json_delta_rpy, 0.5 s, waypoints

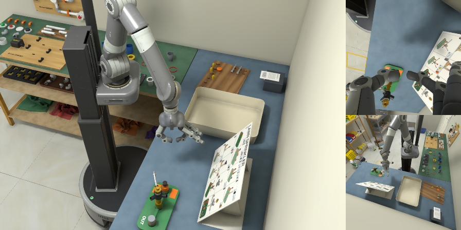R 346 -337 203, 8 -13 -99, 100 -1 8, 14, tips 0 -20 158, 30 122 160, 0 17 160, -30 125 157. Base. Camera 337 -1371 1413, 0 70 -71, 100 -1 0

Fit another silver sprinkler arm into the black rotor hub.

{"arm": {"position": {"x": 89.5, "y": 178.9, "z": 1.3}, "rotation": {"roll": 5.4, "pitch": -2.9, "yaw": -10.1}, "thumb": {"thumb_x": 0.0, "thumb_y": -0.6, "thumb_z": 0.1}, "index": {"index_x": 0.0, "index_y": 3.6, "index_z": -3.5}, "middle": {"middle_x": 0.0, "middle_y": -0.1, "middle_z": 0.1}, "ring": {"ring_x": 0.0, "ring_y": 0.5, "ring_z": -0.2}}, "base": {"forward": -0.1, "left": 0.0, "turn_left": 0.0}}
